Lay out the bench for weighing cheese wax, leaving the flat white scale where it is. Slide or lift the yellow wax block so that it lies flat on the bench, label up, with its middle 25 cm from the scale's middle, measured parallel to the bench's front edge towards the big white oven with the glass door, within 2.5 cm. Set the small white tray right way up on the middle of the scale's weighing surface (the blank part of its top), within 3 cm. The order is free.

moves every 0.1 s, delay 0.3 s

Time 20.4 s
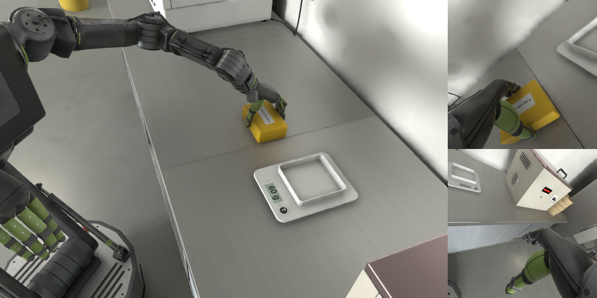C546 R423626327500600499590500457096t515488623i521606624m504606625r487607622l472604602e364590270 L531677451501600500406500466088t515504625i521398625m504403626r487403622l472395601e446631491

hold
L499502500t499476502i499511503m501511500r501504500
Lt499492501i500504501m500504500r500501500l500499500
L499501500t500501500i500499500m500499500r500499500l500497498
L499500500t500502500i500499500m500497500r500497500l500495497
L498498500t500503500i500498499m500494500r500496500l500494496
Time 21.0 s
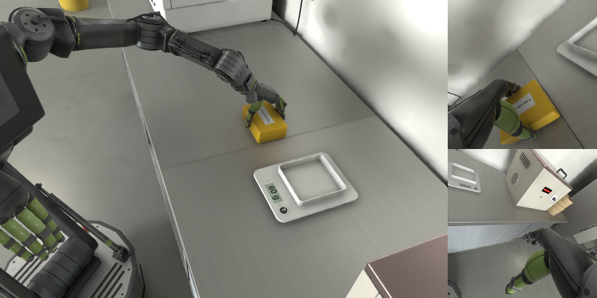C546 R422626327500600499590500457096t515488623i521606624m504606625r487607622l472604602e364590270 L530678451502600500406502466090t515505625i521396625m504403626r488403622l472396602e446631491

L498492500t501511495i500491494m500483495r500484495l500491493
L499483500t501514493i500486491m500485495l500494495
L499472500i500492495m500490496r500489496l500499499
L496465500t500503498i500499500l500503502
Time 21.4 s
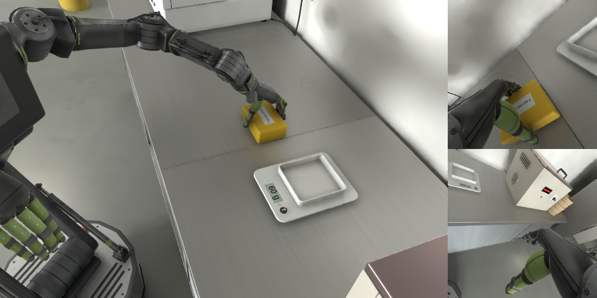C546 R423627327500600499590500457096t515488623i521606624m504606625r487607622l472604602e364590270 L530677451501600500406501466096t515511623i521394624m504398626r488399622l472390598e446631491

L489459499
L482457498t500498500
L473462498t500499500
L468470498
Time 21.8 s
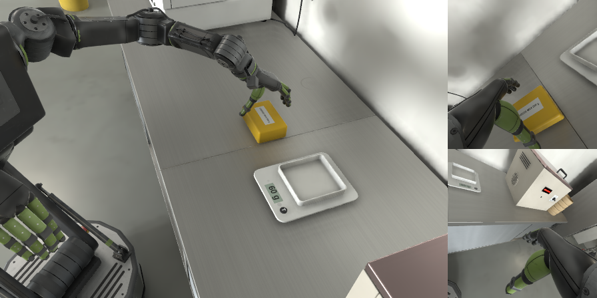C546 R423626327500600499590500457096t515488623i521606624m504606625r487607622l472604602e364590270 L529665451500600500406500466096t515522619i521384618m504385621r487386617l472388596e447628491

L469480499
L474487499
L485493499
hold
